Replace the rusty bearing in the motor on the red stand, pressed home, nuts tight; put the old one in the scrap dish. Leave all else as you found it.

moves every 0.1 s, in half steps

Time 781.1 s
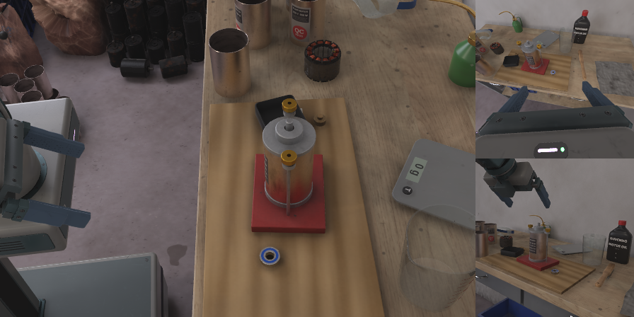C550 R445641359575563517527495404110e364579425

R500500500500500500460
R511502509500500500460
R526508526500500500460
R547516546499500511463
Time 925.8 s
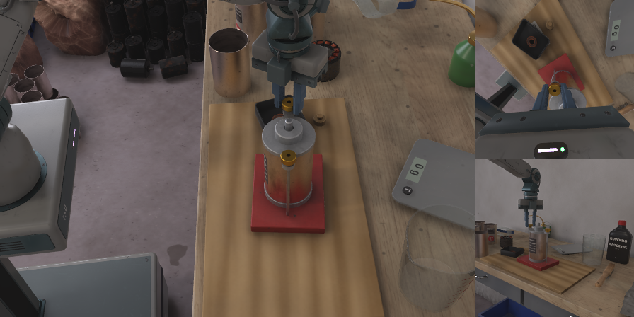C550 R512674423500600500587500451024e426595418

R500498500500470500507
R500498500500434500500
R500500500500398500500
R500502500500382500500e502504472
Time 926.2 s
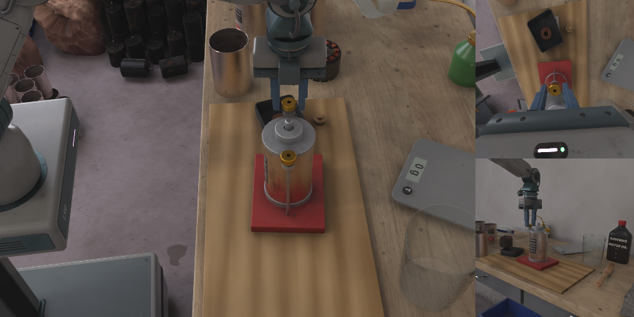C550 R512673423500600500600500506031e426595416

R500500500500380500500
R499500498500380500500
R500500500500378500500
R498502501501378502500
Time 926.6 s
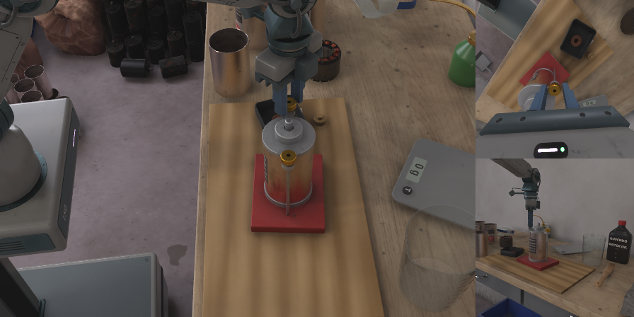C550 R512673423500600500558500582031e426596410

R500500500501380502500e506508471
R500500500500380500500
R500500500500378500500
R498500501500378500500
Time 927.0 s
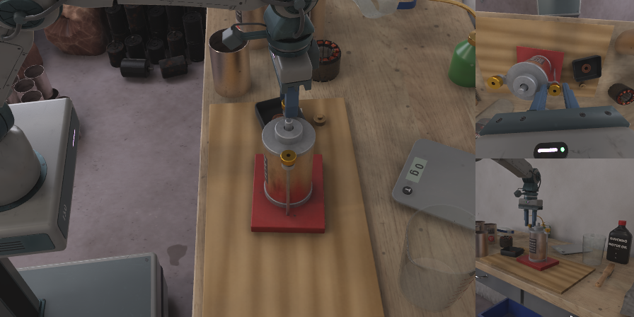C550 R512673423500600500472500596031e427597404

R500500500500380500500e505512469
R499500498500380500500
R500500500500380500500
R501500502500378500500
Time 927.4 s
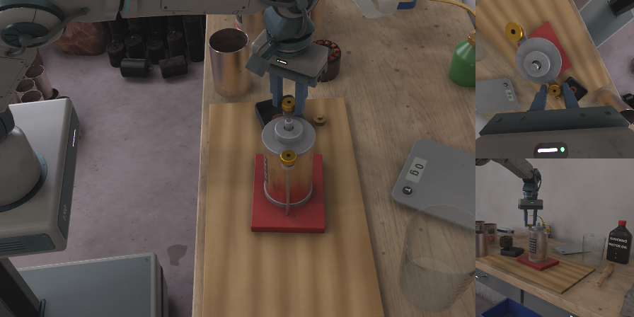C550 R512673423500600500408500539031e428600398

R500500500500378500500e509516466
R499502498500380500500
R499500498500380500500
R498500501500380500500
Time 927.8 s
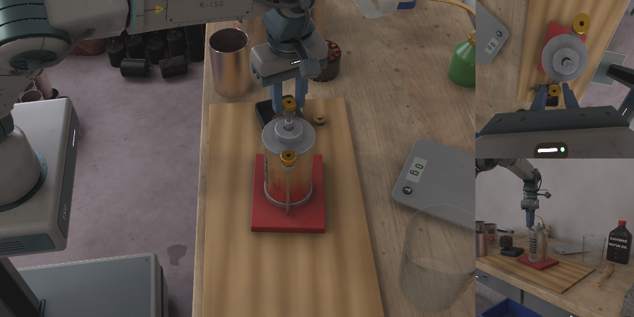C550 R511673423500600500412500452031e430603391

R501500502500378500500e511526466
R500500500500378500500
R500502500500388500500
R500500500500430500500
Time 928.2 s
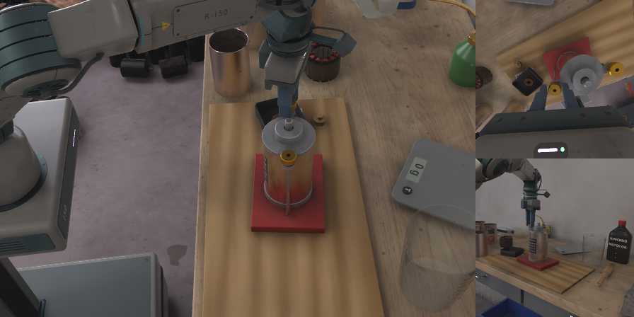C550 R511673423500600500476500403031e432608385

R500500500500474500500
hold
hold
R500500500500512500488
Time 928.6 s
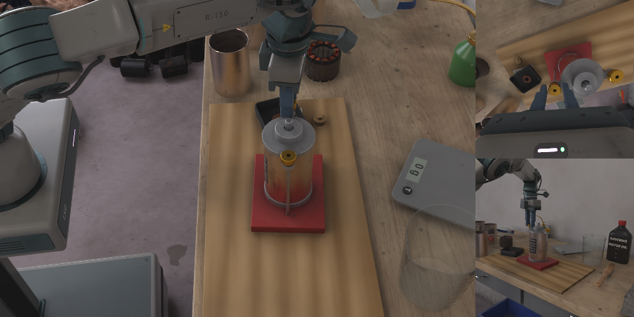C550 R512673423500600500480500402026e432609384

R500500500500530500500
R500500500500566500500
R500500500500600500500e492482523
R500500500500618500493
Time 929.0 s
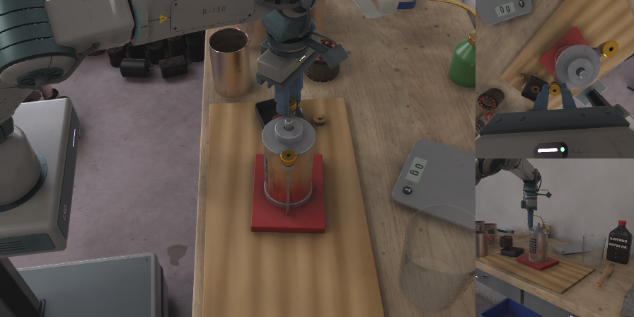C550 R512673423500600500431500427024e431606387

R500500500500622500504
R500500500500622500500
R500500500500620500500
R500500500500620500500e493484527
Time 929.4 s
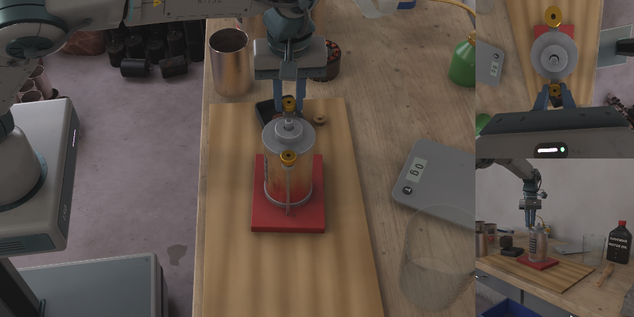C550 R512674423500600500400500508024e429602395

R499500498500622500500
R499500498500622500500
R498500499500620500500
R498498501500620500500
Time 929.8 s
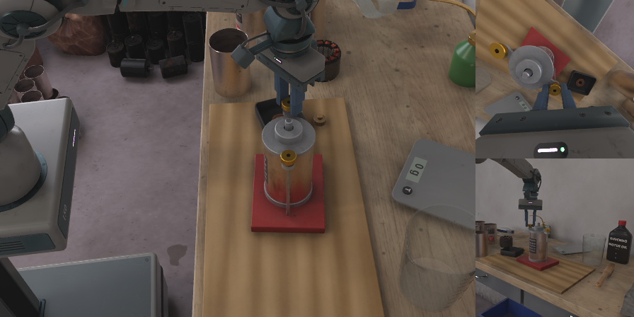C550 R512674423500600500444500583024e428599401

R498498501498622501500e497492524
R498498501498622501500
R498498501500620500500
R498498501500620500500
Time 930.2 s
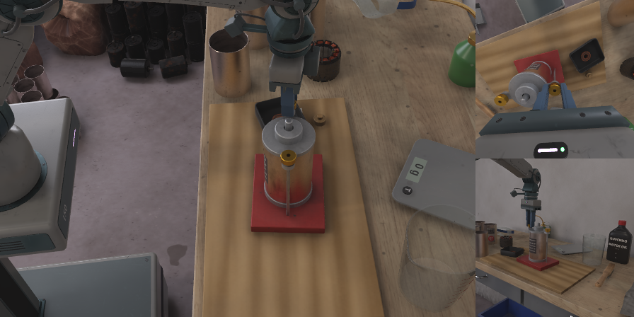C550 R512674423500600500530500595024e427597406

R498498501500622500500
R498498501500622500500
R498498501500620500500
R498498501500620500500
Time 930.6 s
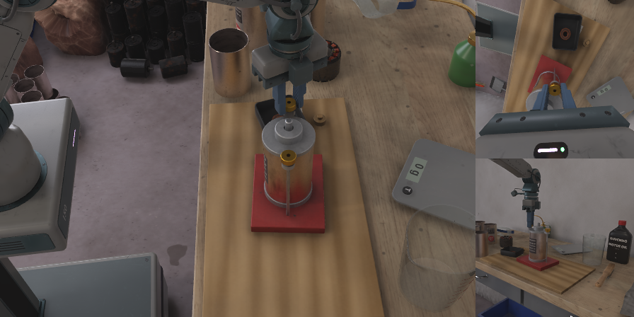C550 R512674423500600500593500536024e426595413

R500498500500620500500e499498517
R500498500500620500500
R501498502500614500500
R501498502500572500500
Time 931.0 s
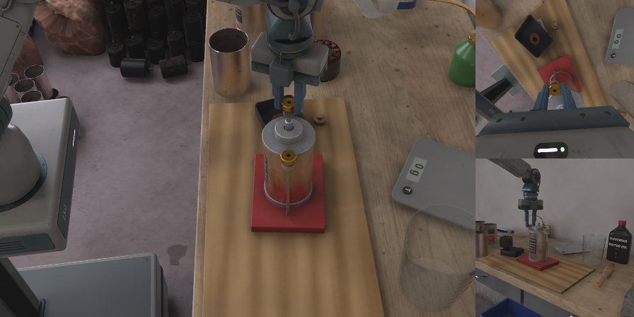C550 R512674423500600500589500455024e426595417

R501498502500526500500
hold
hold
R501498502500488500510
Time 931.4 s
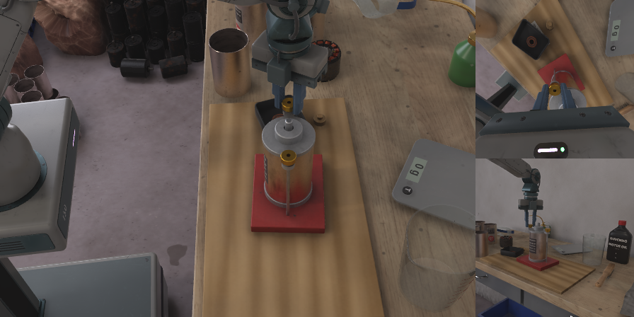C550 R512674423500600500587500451024e426595418

R501498502500470500508
R500498500500432500500
R499500498500398500500
R499502498500382500500
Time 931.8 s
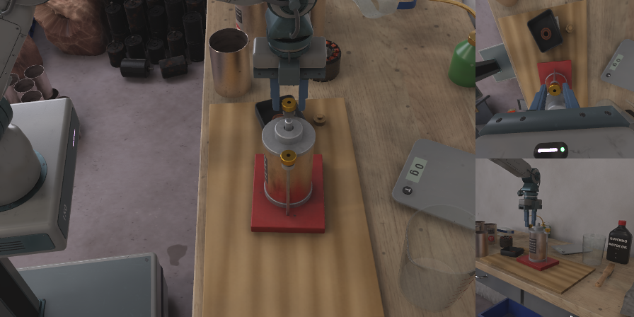C550 R512674423500600500600500506032e426595415

R500502500500380500500e502506470
R500500500500380500500
R499500498500380500500
R498500501500378500500
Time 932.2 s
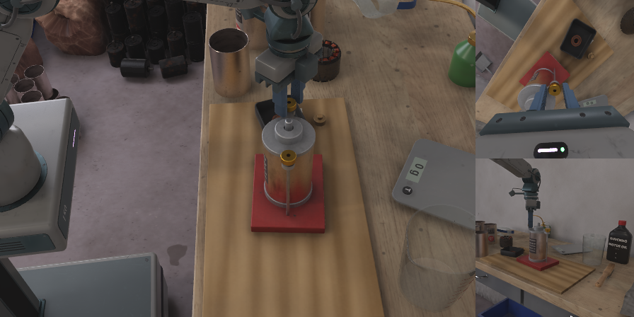C550 R512674423500600500558500581032e426596410

R498500501498378501500
R500500500498380501500
R500500500501380502500e507510469
R500500500501378502500
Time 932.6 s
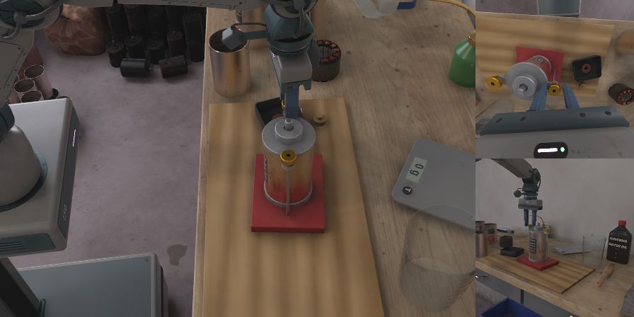C550 R512674423500600500472500596032e427597405

R499500498500378500500
R501500502500380500500
R501500502500380500500e507514467
R499502498500380500500
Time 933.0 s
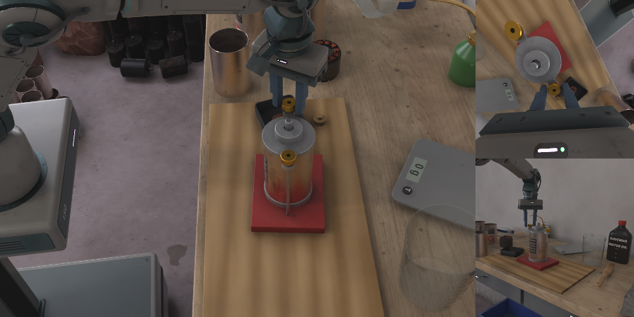C550 R512674423500600500408500539032e428600398

R499500498500380500500
R498500501500378500500
R500500500500378500500e509522466
R500500500500380500500
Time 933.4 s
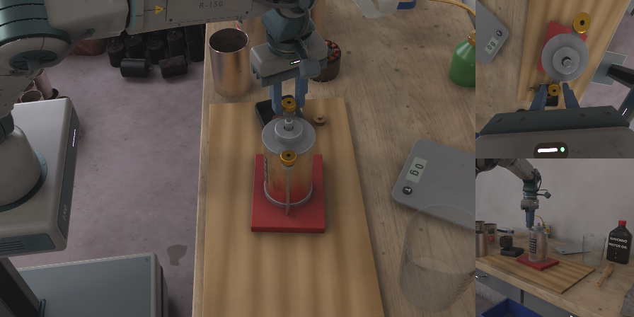C550 R511674423500600500412500452032e430603391

R500500500500380500500
R501500502500378500500
R500502500500386500500e514526469
R500500500500430500500
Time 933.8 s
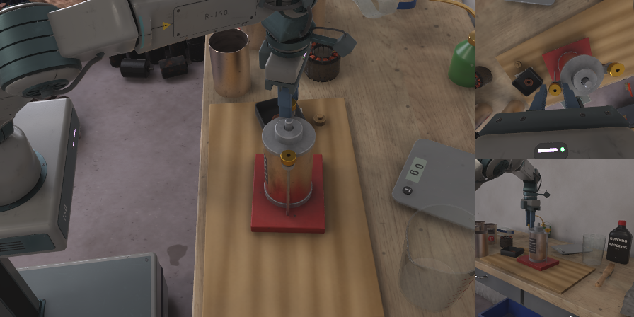C550 R512674423500600500477500403032e432609385

R499500498500474500500
hold
hold
R500500500500514500487
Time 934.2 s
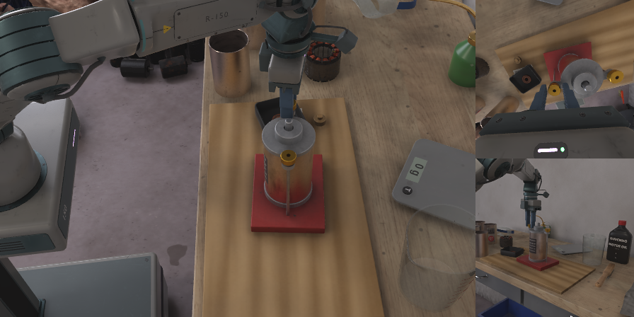C550 R512674423500600500480500402032e432609384

R501500502500530500500
R499500502500566500500
R500500500500600500500
R500500500500618500500e492478528
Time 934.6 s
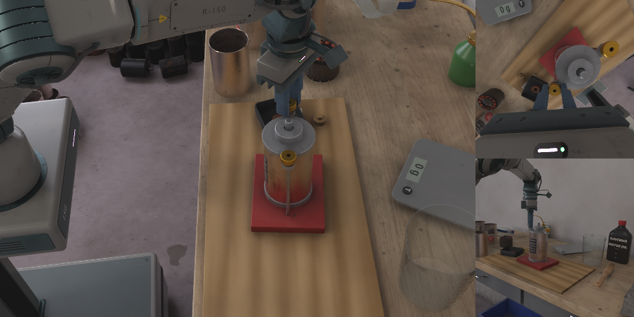C550 R512674423500600500431500427024e431606388

R500500500500622500493
R500500500500622500500
R500500500500620500500
R500500500500620500500
